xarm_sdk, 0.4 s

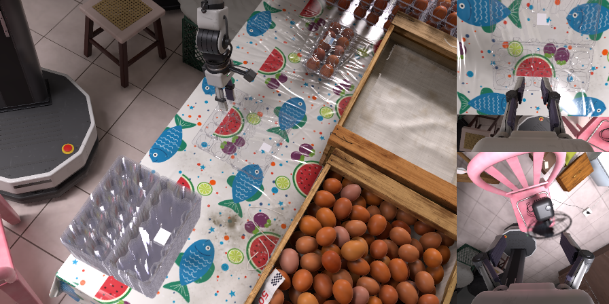R 680 -247 199, 0 0 -100, 0 -100 0, 96. L 483 637 90, 25 24 -94, 70 -71 0, 31. Camera 1225 253 1228, -44 26 -86, 28 95 14
right.set_servo_cartesian([679.7, -247.4, 199.1, 179.9, 0.2, 0.0])
right.set_gripper_position(850)
left.set_servo_cartesian([483.0, 637.2, 90.0, 179.7, -19.9, 44.8])
left.set_gripper_position(277)

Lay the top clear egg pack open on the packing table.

right.set_servo_cartesian([679.6, -247.2, 199.3, 179.9, 0.1, 0.0])
left.set_servo_cartesian([472.2, 625.0, 131.2, 179.9, -19.7, 44.7])
